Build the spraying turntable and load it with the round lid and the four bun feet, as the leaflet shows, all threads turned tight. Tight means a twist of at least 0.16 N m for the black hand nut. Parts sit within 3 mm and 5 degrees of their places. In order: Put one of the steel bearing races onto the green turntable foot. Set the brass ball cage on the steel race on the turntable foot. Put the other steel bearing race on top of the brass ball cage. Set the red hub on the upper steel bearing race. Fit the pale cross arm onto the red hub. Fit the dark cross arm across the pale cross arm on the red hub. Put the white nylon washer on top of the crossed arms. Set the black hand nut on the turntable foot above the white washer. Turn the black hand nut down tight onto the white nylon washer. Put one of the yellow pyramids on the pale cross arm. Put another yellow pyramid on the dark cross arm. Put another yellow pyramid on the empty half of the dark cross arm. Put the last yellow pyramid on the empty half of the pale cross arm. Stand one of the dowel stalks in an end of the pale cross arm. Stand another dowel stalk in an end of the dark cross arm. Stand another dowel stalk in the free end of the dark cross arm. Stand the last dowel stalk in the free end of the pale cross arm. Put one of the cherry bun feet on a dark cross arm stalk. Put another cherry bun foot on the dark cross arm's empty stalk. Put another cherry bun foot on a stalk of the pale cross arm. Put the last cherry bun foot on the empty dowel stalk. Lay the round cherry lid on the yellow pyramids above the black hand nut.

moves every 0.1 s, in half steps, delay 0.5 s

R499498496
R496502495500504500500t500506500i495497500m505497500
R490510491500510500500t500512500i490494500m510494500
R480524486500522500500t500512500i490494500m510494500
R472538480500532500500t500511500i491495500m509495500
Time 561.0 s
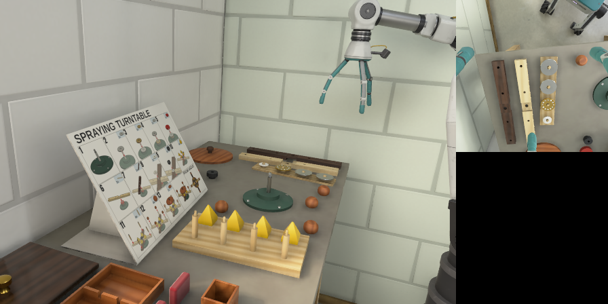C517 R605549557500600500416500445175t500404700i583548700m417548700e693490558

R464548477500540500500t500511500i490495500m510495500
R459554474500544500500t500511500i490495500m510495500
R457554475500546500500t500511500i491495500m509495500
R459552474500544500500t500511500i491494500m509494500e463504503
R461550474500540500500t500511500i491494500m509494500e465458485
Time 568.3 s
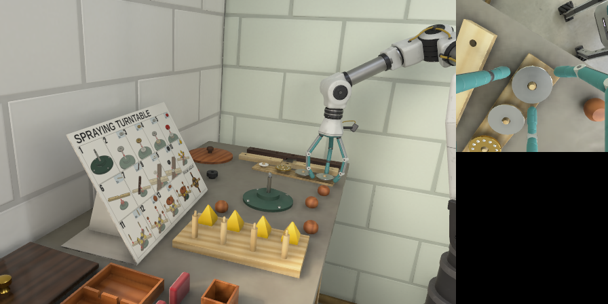C517 R589610548500600500464500407072t500458699i536521699m463521699e667497560

R501498497
R501494497
R499492498t500505500i495497500m504498500
R499492498t500510500i491495500m509495500
Rt500504499i495497499m506497499
Rt500509499i489493498m512493498
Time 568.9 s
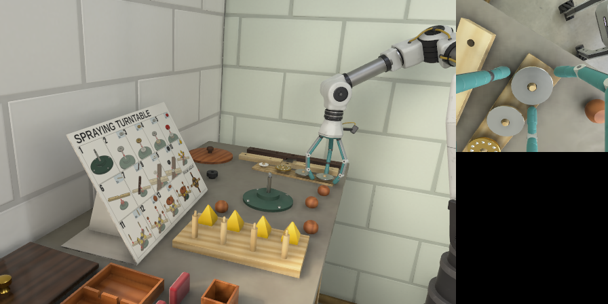C517 R589611548499600500464500407072t500458699i536521699m463521699e667497560

Rt500503500i498499500m502499500
Ri496498500m504498500
Rt500507499i489494498m510494498
Rt500512497i482490495m518490495
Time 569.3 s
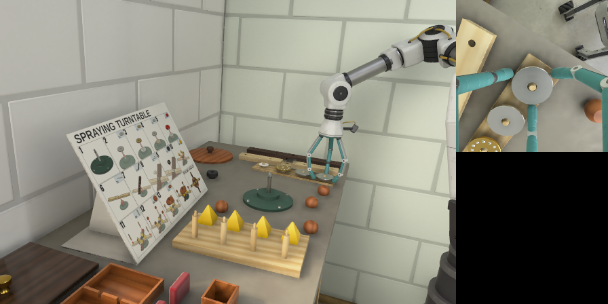C517 R589610548500600500464500407056t500465699i530517699m470517699e667497560

Rt500512497
Rm516492496
hold
Rm516493496
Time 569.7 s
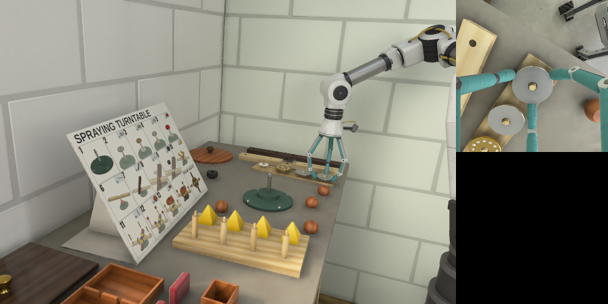C517 R589610548500600500464500407054t500466699i529517699m471517699e667497560

Ri484490496
hold
R499494496
R499482496
R496466495
R486446486
R471432472
R446430451
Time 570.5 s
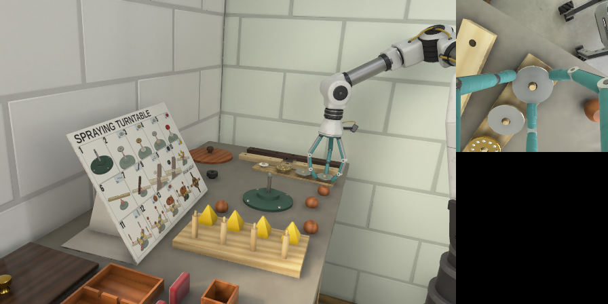C517 R589610548500600500464500407051t500468699i528516699m472516699e667497560

R423438434
R408450421t500510498i483490495m516494496e408476469
R401460414e401484466
R400466411e399488462
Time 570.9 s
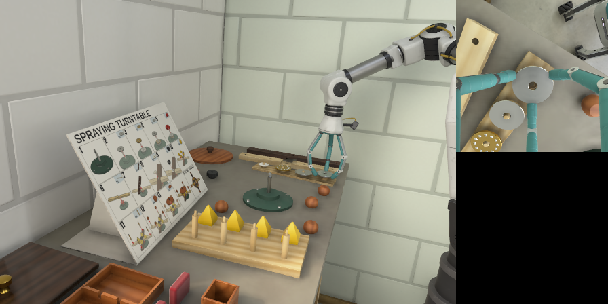C517 R589607547500600500464500407051t500468699i528516699m473516699e668495560

R399470409e400496459
R398472411e400496453
R397472409e397498445
R398472411
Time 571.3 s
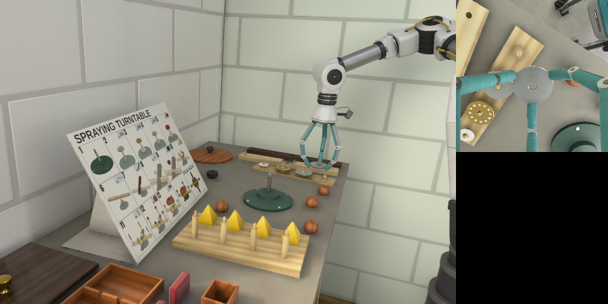C517 R576596537500600500464500407051t500468699i528516699m473516699e654489555

R398472411
R401474414
R410480420
R428492437
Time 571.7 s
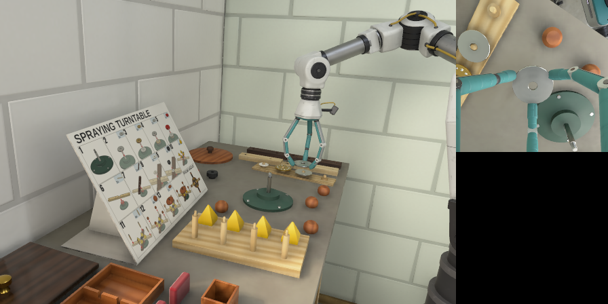C517 R560591524500600500464500407052t500468699i528516699m473516699e638488547

R449504452
R471508472i482491495m516493496
hold
hold
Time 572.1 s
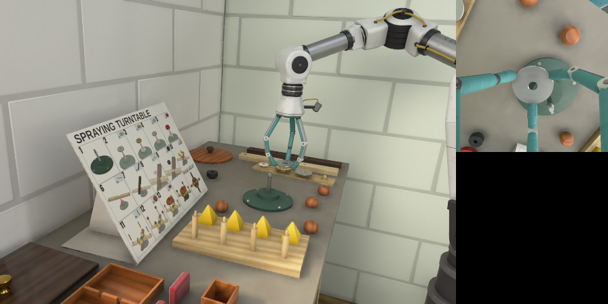C517 R544587510501600500464501407052t500468699i528516699m473516699e623488537

hold
hold
R502500499
R503504503
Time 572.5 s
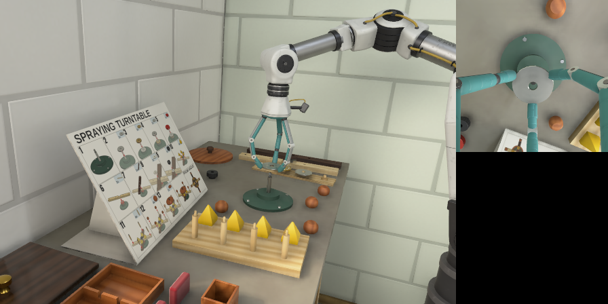C517 R536588503500600500464500407051t500468699i528517699m473516699e617490532

R503512503
R503520501
R499528498
R499530498
R499532498
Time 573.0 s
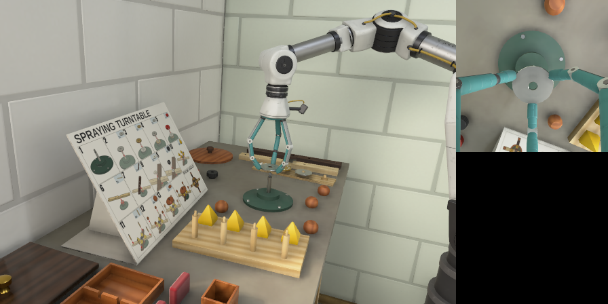C517 R536588503500600500464500407051t500468699i528517699m473516699e617490532

R501532497
R501542496
R499550496
R499556498i483491495m516494496
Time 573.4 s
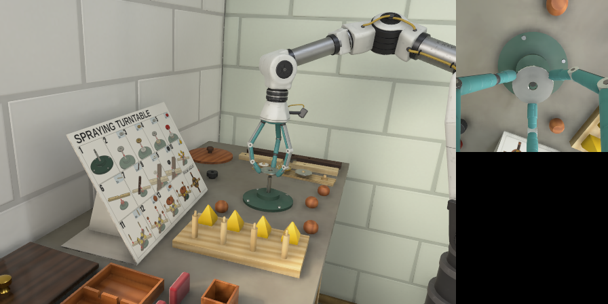C517 R536592503500600500464500407051t500468699i528517699m473516699e616493533

R499552498
R501536497
Ri481491495
R501506497
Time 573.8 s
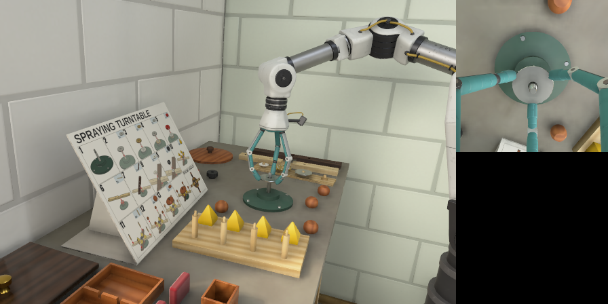C517 R536598503500600500464500407051t500468699i528517699m473516699e615495533

hold
Ri482491495m517494496
hold
hold
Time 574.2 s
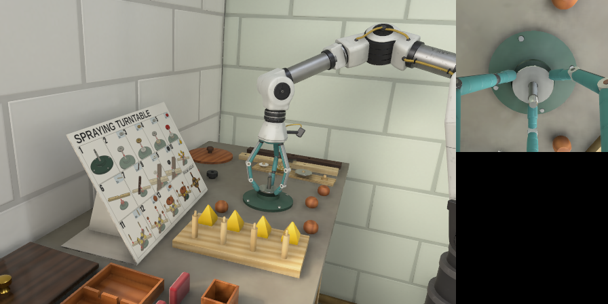C517 R536606503500600500464500407052t500468699i528517699m473517699e614500533

hold
R500500500
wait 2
Rt500505499i491495498m508497498
Rt500499500i500499500m500499500
Ri501500500m499500500
R501500497t500498500i501500500m499501500
Rt500498500i502501500m499501500
Rt500497500i503501500m498502500
Rt500495500i507503500m495503500
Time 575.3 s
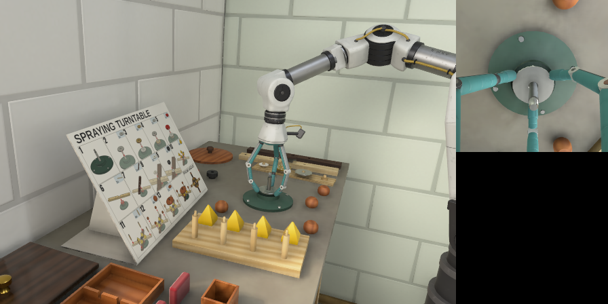C517 R536606504500600500464500407053t500468698i529518699m472517699e614500533

Rt500495501i508504501m495502500
Ri505502501
Ri501500501
Rt500499500i499499500
